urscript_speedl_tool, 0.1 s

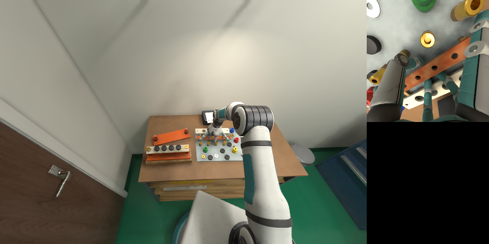R 230 859 575, 0 100 0, -2 0 100, 44, tips 0 -30 147, 113 -37 129, 18 24 147, -17 24 146, -112 -36 130. Base. Camera 1738, 0 76 65, 100 0 0

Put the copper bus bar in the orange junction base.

speedl(in_tool([0.000, 0.000, 0.000, 0.00, 0.00, 0.00]), a=5)
rq_move(201)
set_thumb([0.000, 0.010, 0.000])
set_index([0.000, 0.000, 0.000])
set_middle([0.000, 0.000, 0.000])
set_ring([0.000, 0.000, 0.000])
set_little([0.000, 0.000, 0.000])
set_base([0.000, 0.000, 0.00])
